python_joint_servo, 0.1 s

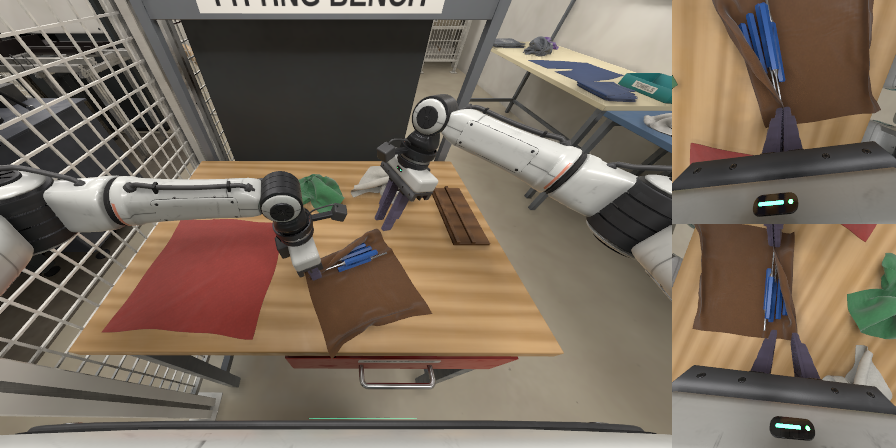R joints 78 29 -76 77 89 -91 -63, 529 -121 947, -7 20 -98, 94 34 0, 27. L joints 81 28 -96 106 79 -74 8, 418 50 881, 5 -13 -99, -94 -33 0, 2. Torso joints 401. Base. Head 0 49. Camera 148 0 1368, 66 0 -75, 0 -100 0
right.servo_j([1.367, 0.504, -1.322, 1.341, 1.553, -1.580, -1.102])
right.gripper.move(0.027)
left.servo_j([1.421, 0.494, -1.680, 1.848, 1.373, -1.299, 0.147])
left.gripper.move(0.002)
torso.move(0.401)
base.move(0.000, 0.000, 0.000)
head.move(-0.001, 0.850)

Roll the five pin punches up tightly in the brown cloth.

left.servo_j([1.451, 0.496, -1.685, 1.847, 1.403, -1.300, 0.140])
left.gripper.move(0.000)
head.move(-0.001, 0.849)
